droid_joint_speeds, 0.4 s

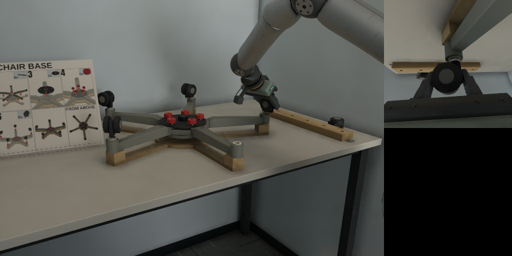R joints -19 54 -42 90 -17 48 105, 574 -243 112, -16 -70 -70, 97 -22 0, 51. Torso joints 460. Camera 75 974 427, 54 -79 -30, -82 -57 1

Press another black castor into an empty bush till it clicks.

[0.01, 0.05, 0.01, -0.01, 0.01, -0.03, 0.02, 0.62, -0.001]
